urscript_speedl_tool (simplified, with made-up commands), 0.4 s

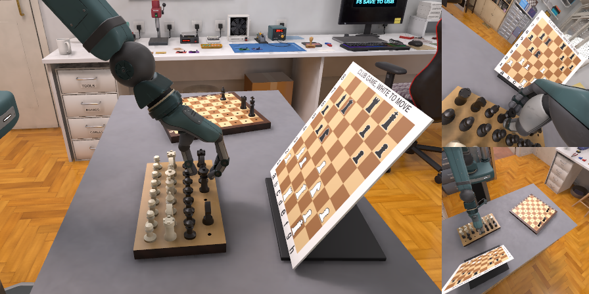R -35 355 586, 0 100 0, 99 0 -17, 22, tips 15 28 124, 24 65 125, 7 65 125. Camera 1274, 0 46 89, 100 0 0

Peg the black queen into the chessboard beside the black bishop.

speedl(in_tool([0.000, 0.000, 0.006, 0.00, 0.00, 0.00]), a=5)
rq_move(222)
set_thumb([0.000, 0.015, 0.000])
set_index([0.000, -0.010, 0.000])
set_middle([0.001, -0.011, -0.001])
